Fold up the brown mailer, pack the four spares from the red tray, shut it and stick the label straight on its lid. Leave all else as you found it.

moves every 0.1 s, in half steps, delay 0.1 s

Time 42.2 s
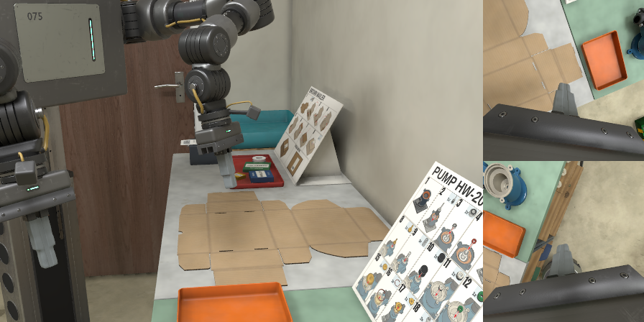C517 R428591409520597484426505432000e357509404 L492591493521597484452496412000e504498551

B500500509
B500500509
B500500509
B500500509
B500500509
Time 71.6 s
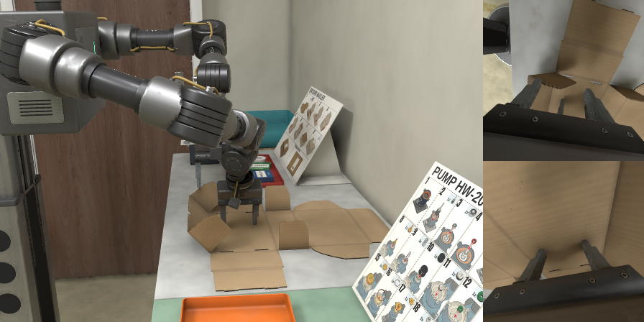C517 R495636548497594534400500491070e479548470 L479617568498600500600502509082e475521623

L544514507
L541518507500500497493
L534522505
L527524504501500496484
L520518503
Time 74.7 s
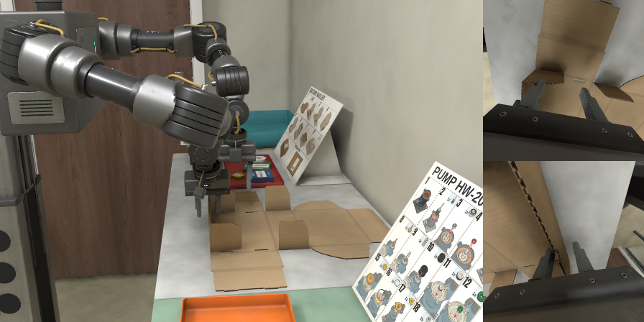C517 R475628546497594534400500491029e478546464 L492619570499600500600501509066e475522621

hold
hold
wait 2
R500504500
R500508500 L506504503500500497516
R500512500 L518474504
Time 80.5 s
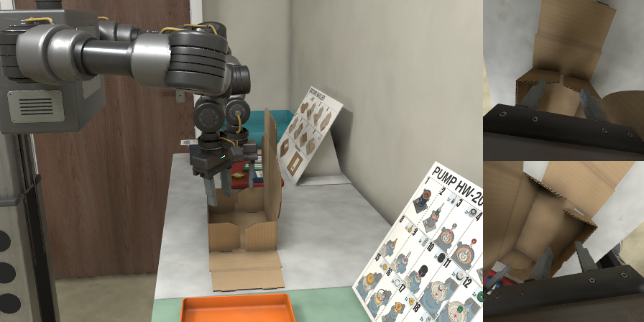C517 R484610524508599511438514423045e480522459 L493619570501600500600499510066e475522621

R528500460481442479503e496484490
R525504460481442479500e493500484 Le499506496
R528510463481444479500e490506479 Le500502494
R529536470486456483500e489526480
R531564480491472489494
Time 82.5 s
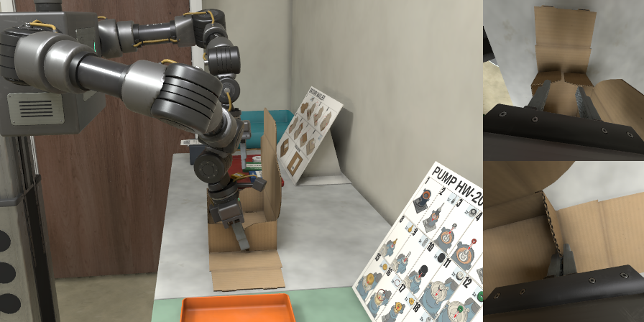C517 R499634509531595502508500400002e476537454 L490606577508599488599491487042e474513636

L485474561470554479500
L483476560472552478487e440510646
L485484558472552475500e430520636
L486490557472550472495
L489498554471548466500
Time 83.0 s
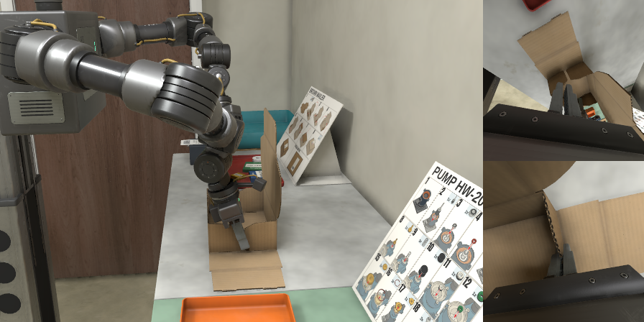C517 R499634509531595503508500400002e476537454 L486599593515589456577462449000e461514675

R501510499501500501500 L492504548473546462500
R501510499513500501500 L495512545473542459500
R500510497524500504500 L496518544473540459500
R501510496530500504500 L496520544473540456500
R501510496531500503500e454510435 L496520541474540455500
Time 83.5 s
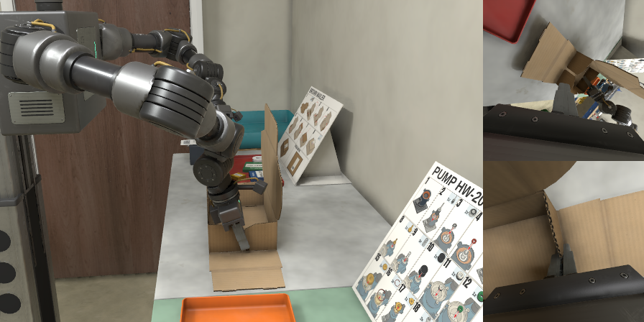C517 R499634509530595513508511401002e472538448 L484602606520568429535428440000e439528700

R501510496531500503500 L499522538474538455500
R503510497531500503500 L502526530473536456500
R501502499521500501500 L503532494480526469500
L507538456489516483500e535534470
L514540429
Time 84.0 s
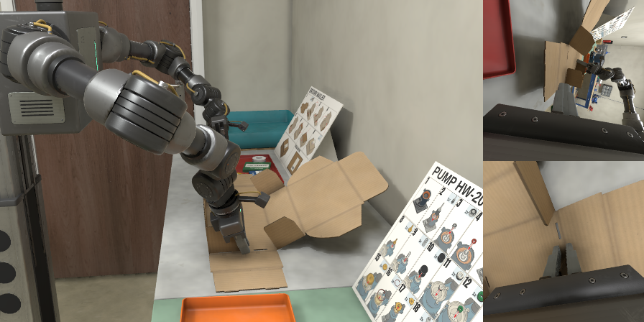C517 R499635509529590532508532405004e462540434 L484608611516544412490412454000e429539705

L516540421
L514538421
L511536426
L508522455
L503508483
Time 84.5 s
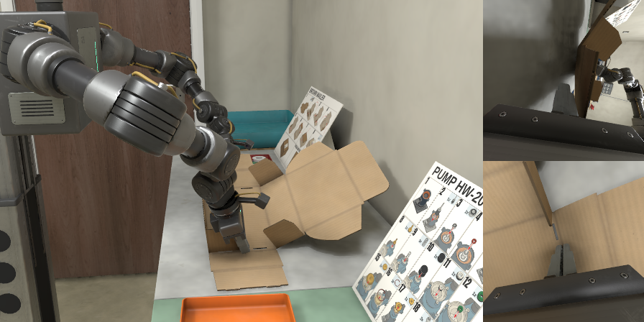C517 R499635508529590533508532406002e461540434 L487618591514543411488411455000e441549693

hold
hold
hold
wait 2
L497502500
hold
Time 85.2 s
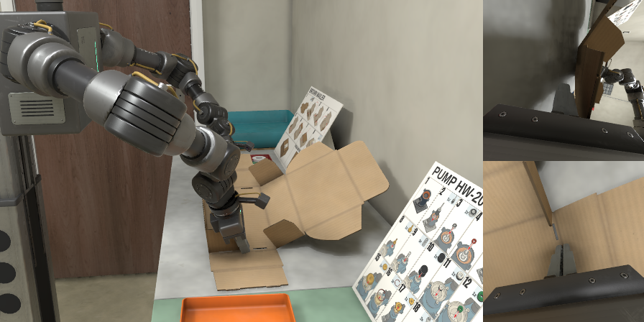C517 R499635508529590533508532406002e461540434 L487619590515543411488411455000e442550691

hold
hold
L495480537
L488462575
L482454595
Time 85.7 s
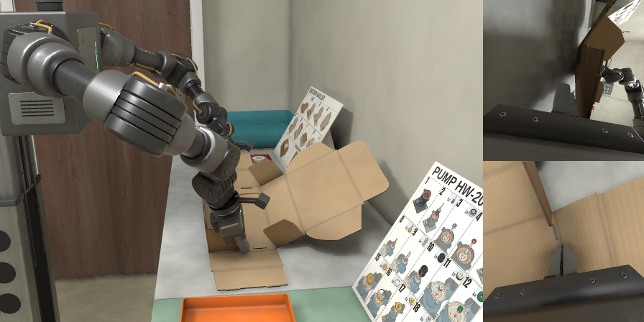C517 R499635508529590533508532406002e461540434 L487618591514543411488411455000e441549693

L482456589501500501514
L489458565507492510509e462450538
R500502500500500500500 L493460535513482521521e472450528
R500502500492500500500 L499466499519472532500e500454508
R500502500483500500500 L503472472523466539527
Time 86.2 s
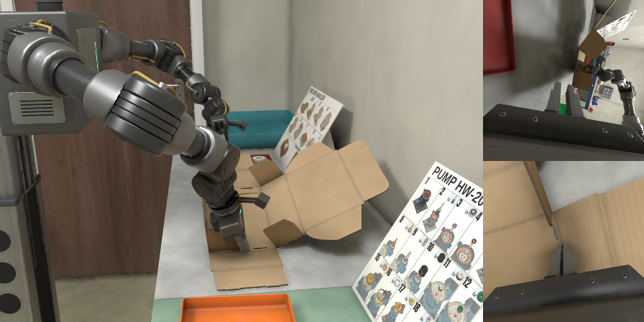C517 R499635509529590533508532405002e462540434 L484607612517547413495413451012e429537706

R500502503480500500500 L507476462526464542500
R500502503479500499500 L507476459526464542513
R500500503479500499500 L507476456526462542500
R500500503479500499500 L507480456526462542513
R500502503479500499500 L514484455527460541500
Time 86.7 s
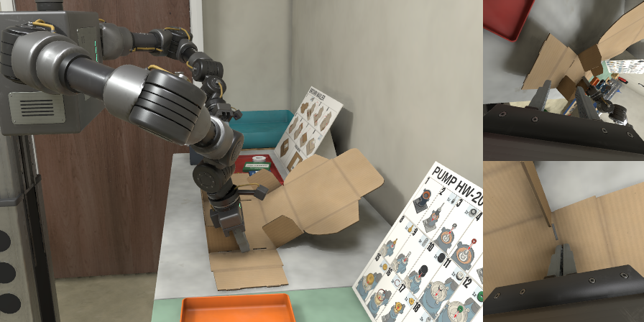C517 R499635509530594517508516402002e470538444 L484600605520571432541431440048e441525699

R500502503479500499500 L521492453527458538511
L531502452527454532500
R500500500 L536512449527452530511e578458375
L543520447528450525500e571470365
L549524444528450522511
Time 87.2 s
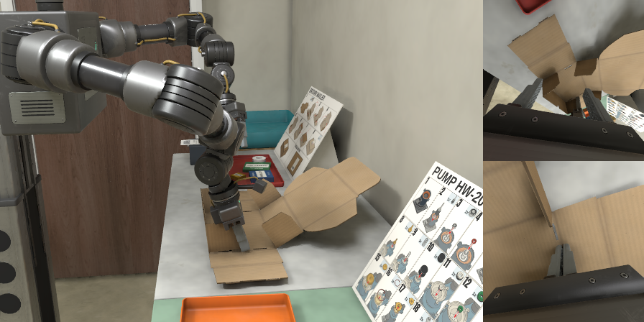C517 R499635510531595503508500400002e475538454 L491598591513591461584469455083e463513672

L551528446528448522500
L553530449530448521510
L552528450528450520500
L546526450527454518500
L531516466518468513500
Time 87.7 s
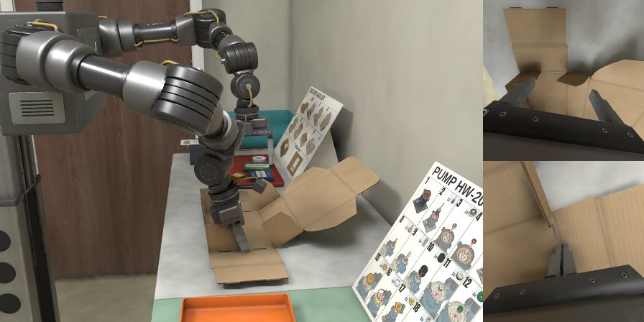C517 R499635509531595503508500400002e475538453 L503605578506599489599493490105e474513633

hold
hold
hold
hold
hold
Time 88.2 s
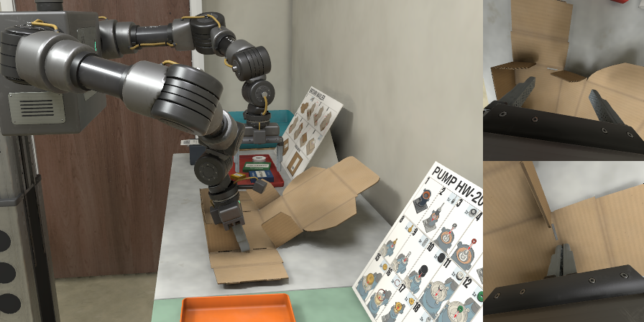C517 R499635510531595503508500400002e475538453 L508607573500600500600500508105e474515618

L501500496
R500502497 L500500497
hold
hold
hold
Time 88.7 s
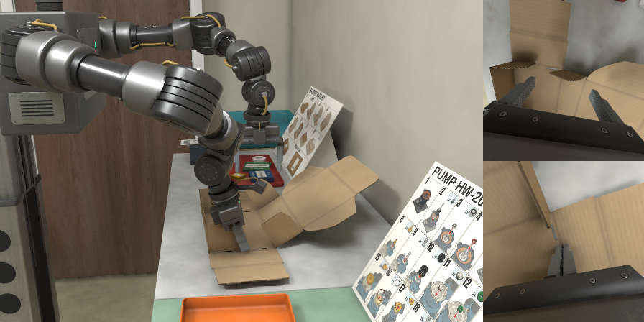C517 R499635509531595503508500400002e475538453 L508607572500600500600500508105e474515618

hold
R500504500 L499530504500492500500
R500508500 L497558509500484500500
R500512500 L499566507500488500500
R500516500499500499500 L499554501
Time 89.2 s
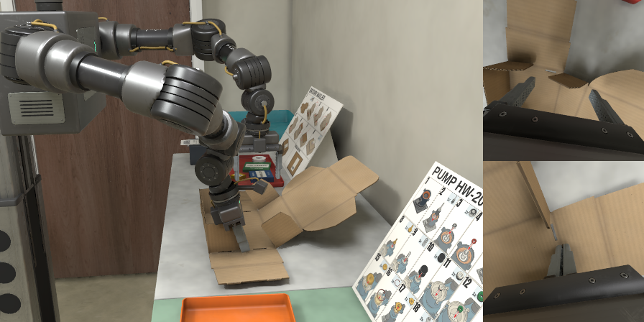C517 R499635509530595503508500400002e475538453 L508615573500600500599500515105e475520618

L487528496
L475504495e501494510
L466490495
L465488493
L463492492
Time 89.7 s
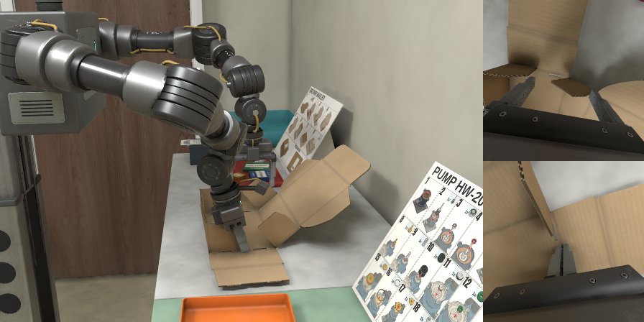C517 R499636509528596503508500400002e476538454 L502619573501600500599499516105e475523620

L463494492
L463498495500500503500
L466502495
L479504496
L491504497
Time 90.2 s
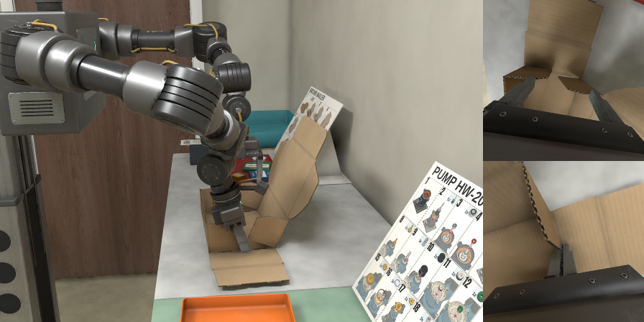C517 R499636509528596503508500400002e476538454 L494617571501600500599499516105e475522623

hold
hold
R500508500
R500502500500500494534
hold
hold
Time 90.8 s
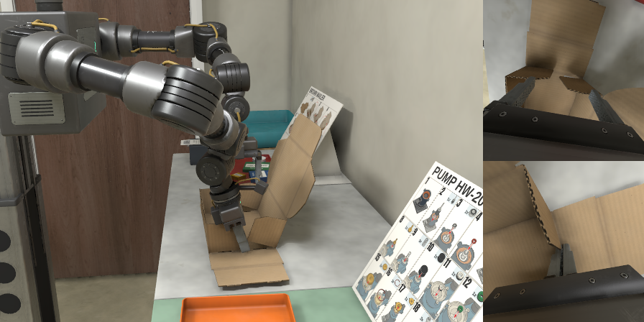C517 R499636509529596503509500400009e476538454 L494617571501600500599499516105e475522623

hold
hold
hold
L497504500499500501491
R500506500 L490506499
R500510500 L483508497501502501480
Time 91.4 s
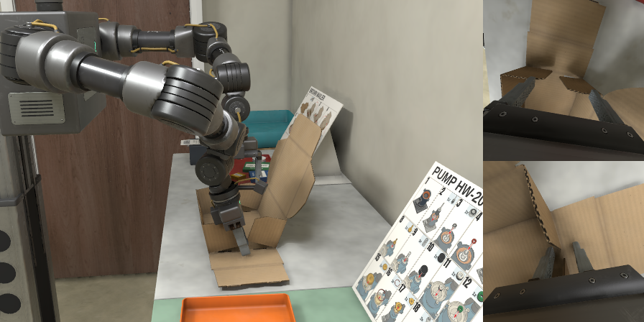C517 R499636509530595503508500400036e475538454 L493617571501600500599499516103e475522623

L483510497
L487512496500500503491
L484516496499500501500
L483518497500500500493
R501508499 L480520497
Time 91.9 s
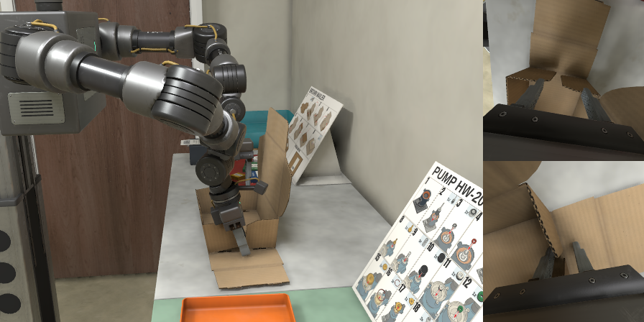C517 R499636509529596503508500400036e476538454 L490618570501600500599499516073e475523623

L483518497
L489522497
L499524499
R501508499 L500526500
hold
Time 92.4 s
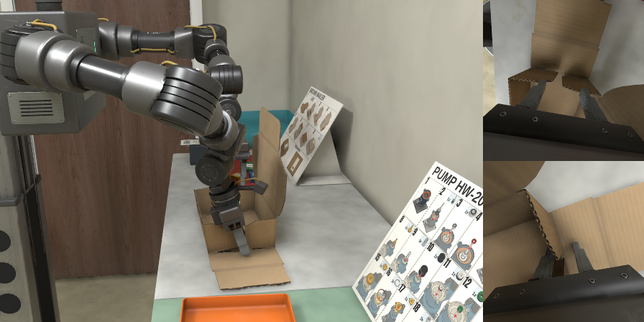C517 R499636509530596503508500400036e476538454 L488618570500600500599500516065e475524623

hold
R501506501500496497496 L500524500500502497497
R500502503500494497493 L501524501500502494494
R499500504500492497500 L501524501501500493500
R500496506500490497497 L501520501501500493500
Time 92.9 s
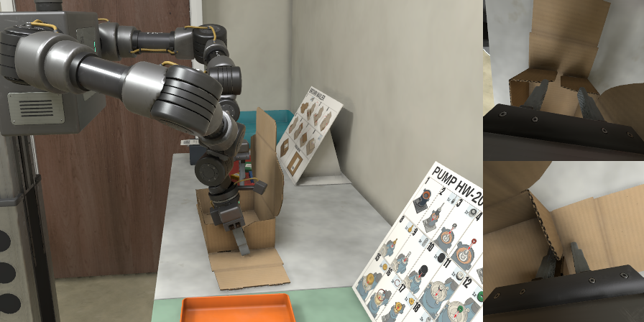C517 R498636510530595503511500401029e476538454 L488619570503600500599497515058e475524623

R501494507501490499500 L500520500501500493500
R501492507501492499500 L500520500501500496500
L499520501501500499500
hold
L497520500500500500500
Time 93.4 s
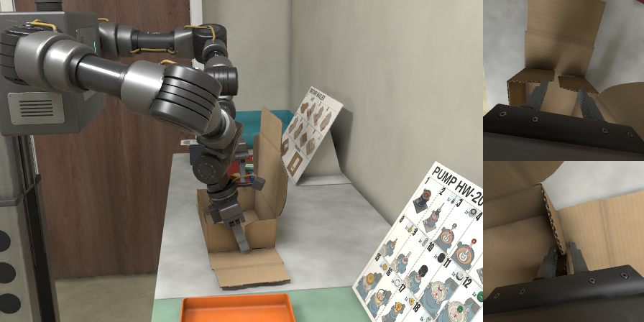C517 R498634511531595505518500402026e475537453 L489619570509600501598491515058e475524623

R503502500500500500474
hold
hold
hold
hold
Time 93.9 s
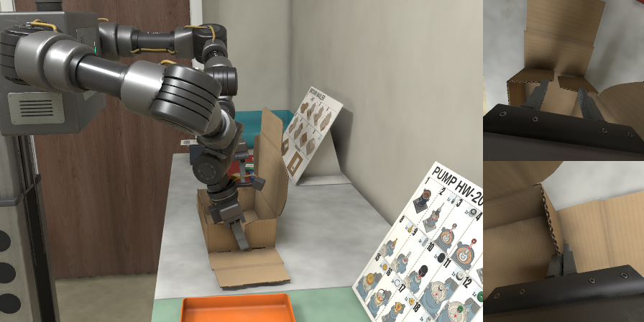C517 R498634511531595505518500402003e475537453 L489619570510600501598490515058e475524623

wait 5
R503502503
hold
hold
hold
R504504501 L494476503497500509497
R504506501 L490438510493504513483e500452534
L487428530486520503500
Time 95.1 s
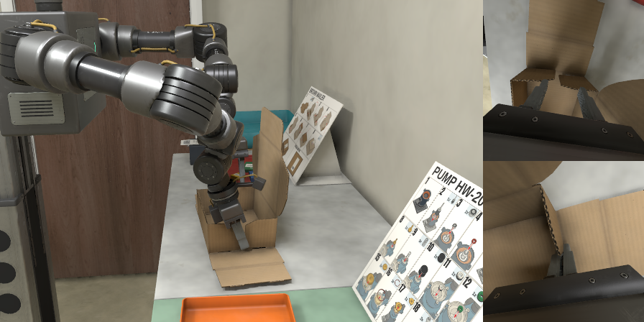C517 R498634511531595506518500402003e475537453 L488615570506600500599494515051e475523624

L475444548477540489483
L469462560472550480500
L471470561472554478487
L472476560473554476500
L471478558474552475494
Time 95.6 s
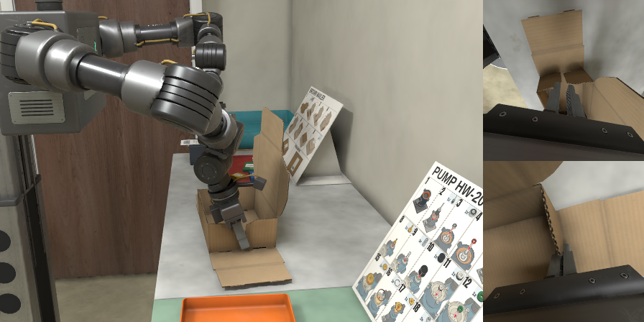C517 R499634511531595506518500402003e475537453 L482603584514596475596480478014e470514654

L472482557474550472500
L475488554474550469495
L481498551476548465500
R499508499501500501500 L486506548477546461500
R500508497511500503500 L489514545478542456500
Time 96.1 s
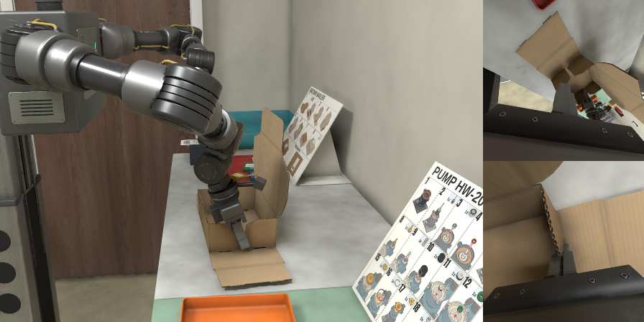C517 R499634511531595506518500402002e475537453 L475599598522582446568448448000e449524691

R500508497523500505500 L489516543477540455500e389552576
R500508494530500507500 L490518541476540454500e397542559
R500508494531500508500 L492520540477540452500
R500508494530500507500 L495524537477538452500
R500508497528500505500e463508455 L497526528477536455500
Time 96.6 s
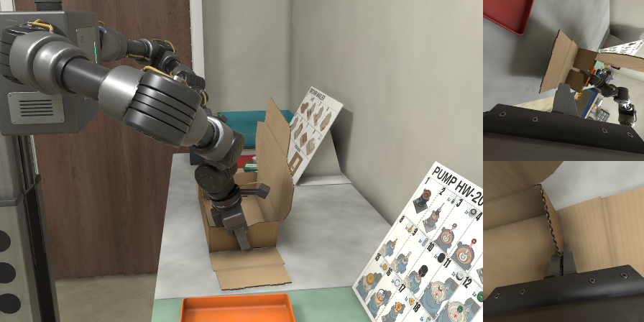C517 R499634511527593526517522404003e467539441 L472604610527557422518418446000e422537709

R499506499518500504500 L504532496484526468500
L514536457491514483500
L521540431496506493500
L524540425
L522538423
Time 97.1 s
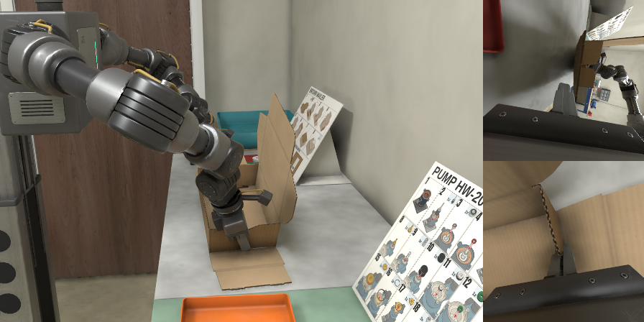C517 R499634510525590535517532407002e463540435 L475613602523543413492411455000e423548706

L519536429e552536450
L512522453e535520467
Le513508487
hold
hold
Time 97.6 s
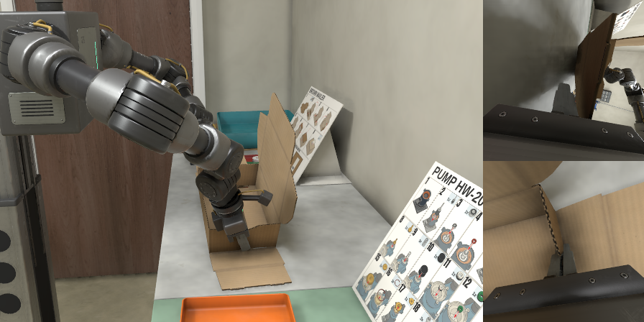C517 R499634510525590535517532407002e462540435 L478619590523543413492411454000e433555697

hold
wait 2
L501502501
hold
hold
L500500500
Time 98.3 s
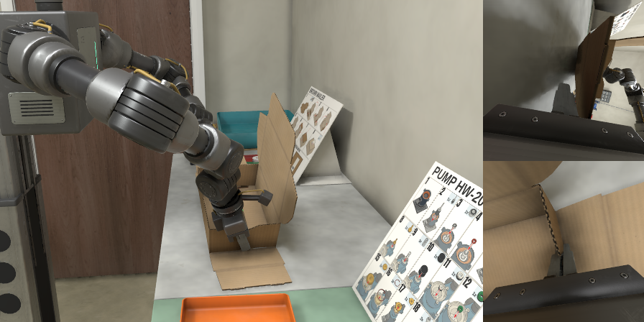C517 R499634510525590535517532407003e463540435 L478619590524543413492411454000e433555697

hold
R499508501494500500500 L501502499500500500515
R499508501482500496500 L503508494
R497508503473500496500 L506516491506500500537
R499508504472500495500 L508526489514498497500
R497508503472500495500 L511532480521496493526
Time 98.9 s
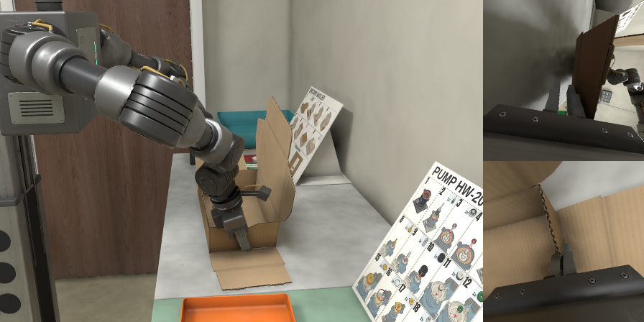C517 R499634510527592527517523404003e467539440 L479620590524543413492412454015e434556696

R497508503470500496500 L511534469530494490500
R499508501476500496500 L512524465534492488522
L515506465535490487500
L513482470528492488530
L510458479
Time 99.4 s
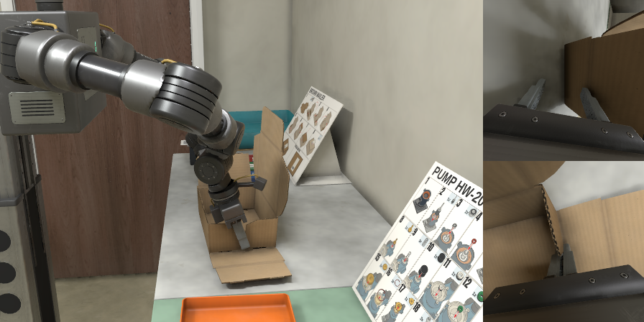C517 R499634511531595506518501402003e475537453 L482627583533562429489427432069e442557688

L510452479504500499512
L510466473
L510480450509498503483e551480449
L511482424520492506500e584464403
L508490418530488507479e597454371
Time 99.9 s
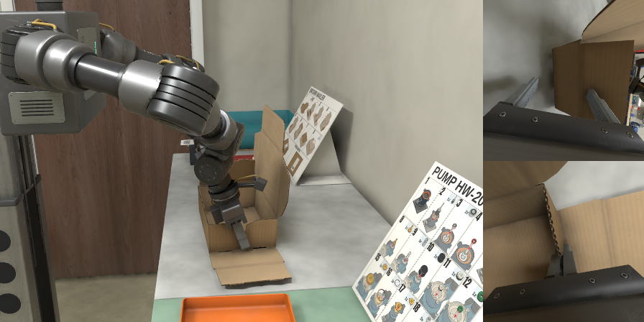C517 R499634512530595509519503402003e474537451 L484619576536567436489434425089e451551681

L502512438535488507500e584456364
L505532466537486505495e564466369
L510544487537486505500e547474378
L514546500537486508490e535480385
L516544507537486508500e523486391
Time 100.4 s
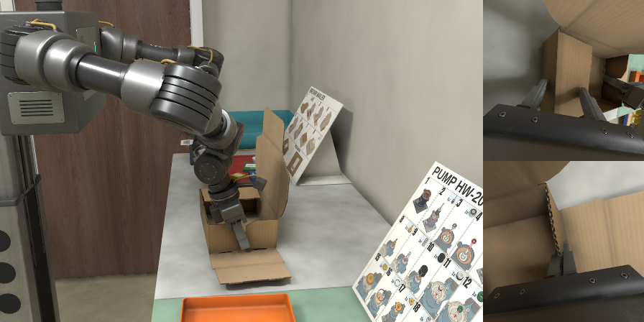C517 R499634511531595506518500402003e475537453 L485622563538584462501458409063e470542649

L516540510537486505490e516490395
L513536515537486505487
L513528515534486508490
L513516518530488507488e499488421
L509506520523492503490e501480448
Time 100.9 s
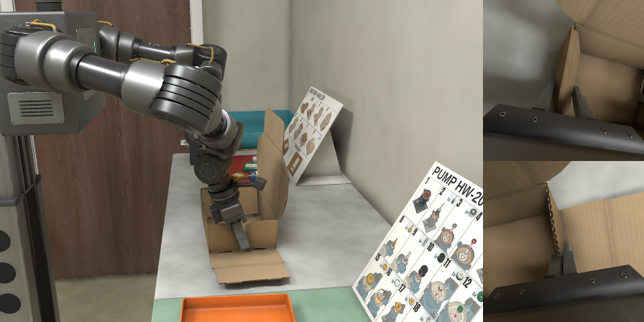C517 R499634511531595505518500402003e475537453 L488630566535594495514490402034e473539624

L503500517513496501490
R499506501500498500500 L502498516504498501490
L499498516503500500490e503486503
L499496513503500500490e503482497
L497492509504498501491
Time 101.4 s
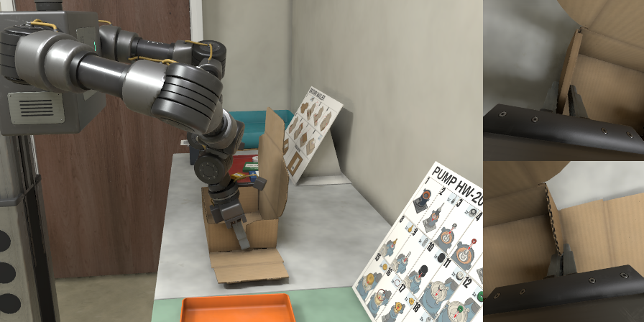C517 R499634511531595505517500401003e476537454 L489630569534594504517498402018e474535619

L499492504504498501492
L500496503504498501494
L501498501501498501495
L503498500500498500495
hold
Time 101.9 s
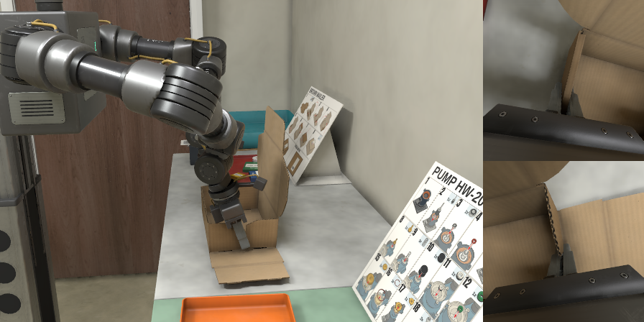C517 R499634512530595506517501402003e475537453 L489629570534594506517501401009e474533617

L503502500497498500509
L501510499
L500520500
L500528500
L500534500
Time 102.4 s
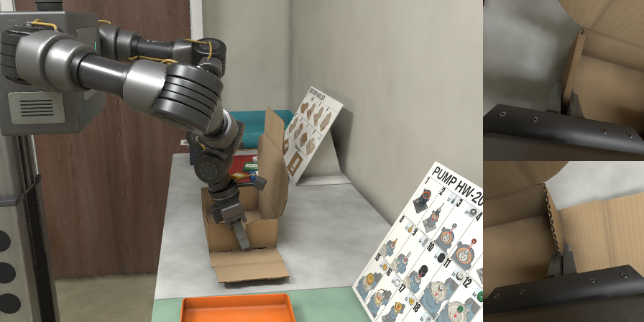C517 R499634511531595505517500402003e476537454 L489630570534594506517499402010e474534618

L500534500501498501509
L500528500
L501524501
L503526503
L504528501
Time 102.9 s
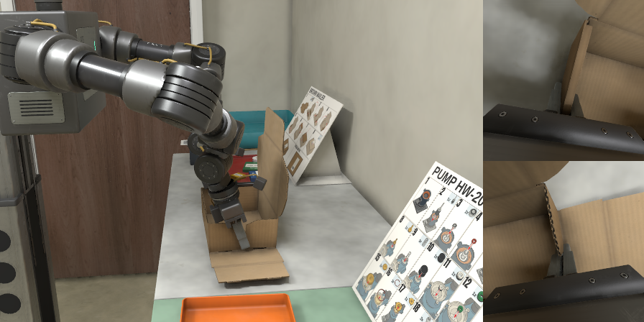C517 R499634511531595505517500402003e476537454 L488635570532595505518500402010e473538618

L504530501
hold
hold
hold
R500506500500498500514 L507516501501500490490
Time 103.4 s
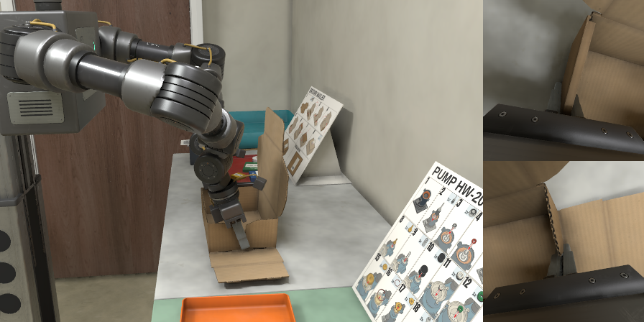C517 R499634511531595505517500401003e476537454 L488636570529595505518500402010e473538618

R500504500500498500528 L509506503
R499502499 L507504501
R501490499 L506506503503500491500
R493454499500502500500
R484420496
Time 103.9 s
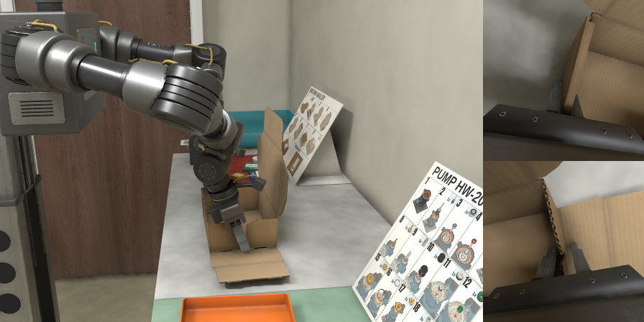C517 R498635511531595505518500402031e476537453 L488635570531595505518500402009e473538618

R480404494500504500500e504428493
R480404492503504503491e497426483 L503508508
R484416487518500507500e464448431 L503508540500502494500
R491432480537494511480 L505508578497506494500
R497452477548490514500 L504508596497508494500
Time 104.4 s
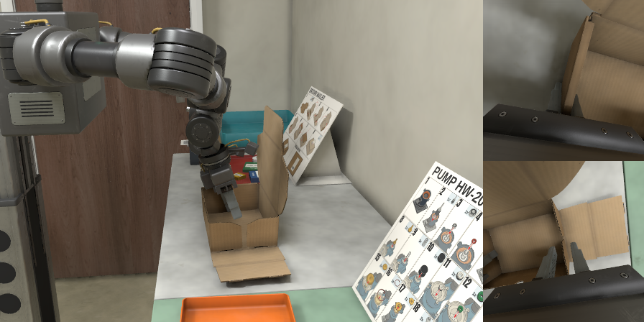C517 R494611509529595510516506401021e473521446 L489635573532595505518499402009e473538621

R501466476555488515496 L502508600497508494500e492490605
R503476475559486514500 L501508602497508494500
R505484472562486514495 L501508596496508496500
R505496469561486515500 L500508562489504494500
R505508463561486515500 L500508528479502493500
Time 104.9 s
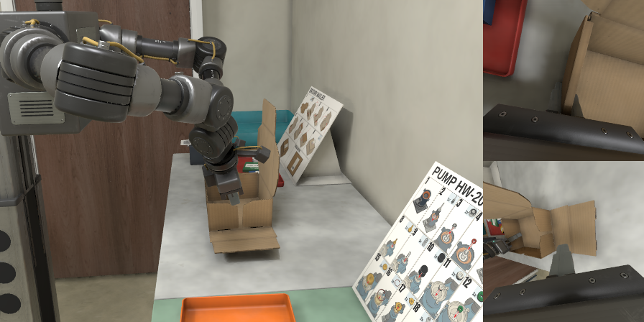C517 R493603503514581557522553418000e446526418 L489635597532595499512495401009e471535649

R505520466559488514500 L501508510476502493500
R504530476555488512500 L501508507476502493500
R500536511540492508500 L501508504477502492500
R499540550520496506500e531540528 L501508504477500492500
R498538574 L501508504486500492500
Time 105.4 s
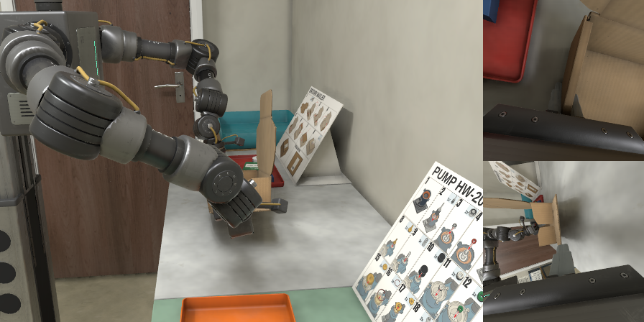C517 R494608497499546589521587455000e442537417 L489635600534592479511474404009e463538669

R499538578
R499538575
R499536569 L501508501501502496500
R500522545
R500508520
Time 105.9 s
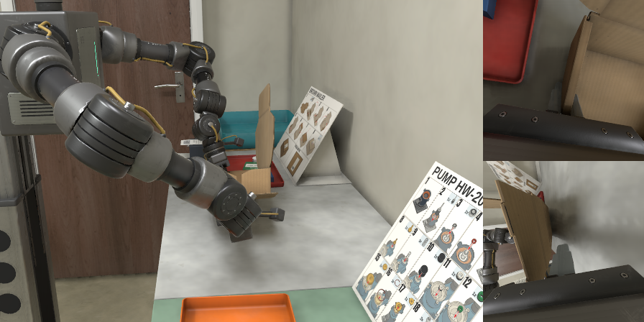C517 R494618516497543590520589458000e450546426 L489635600535590473511468406009e460540674

hold
hold
R503506503500500500515 L501508501514500497500
R504512507499500499537 L501510501527500498500
R504522513494502494500 L501508499533502498500
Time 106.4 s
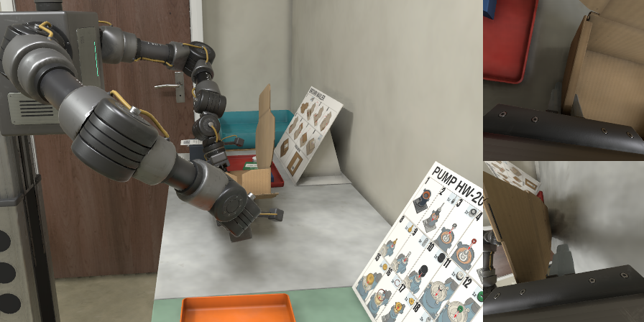C517 R494619519498543590520588458000e451548427 L489635600535591476512470405009e461539672

R504532516487504490535 L501508499533502498500
R502534530479506485500 L503508497531504497500
R502530541470508479528 L501508499527502498500e529490416
R505514541469508478500 L501508499516502496500e515498448
R505494538472508478530
